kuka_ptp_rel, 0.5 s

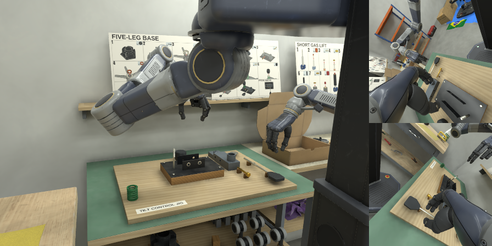R joints 48 54 -70 84 87 -92 -72, 449 -157 132, 0 0 -100, -20 98 0, 21, tips 15 29 124, 23 65 126, 6 65 126, -10 40 66, -21 39 60. L joints 51 68 -60 90 99 -97 -72, 465 184 266, 20 -5 -98, 27 96 1, 55, tips 15 -12 124, 24 -82 125, 6 -82 125, -10 -40 66, -21 -39 60. Torso joints 606. Base. Camera -419 366 448, 96 -16 -22, -17 -99 1

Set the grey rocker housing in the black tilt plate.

R: PTP_REL {A1 0.04, A2 0.08, A3 0.06, A4 0.18, A5 0.07, A6 -0.09, A7 0.15}
R: GRIP(21.2)
L: PTP_REL {A1 -22.29, A2 2.30, A3 -6.78, A4 -16.83, A5 -5.17, A6 -0.20, A7 -25.90}
SET_torso({t1 -1.1})
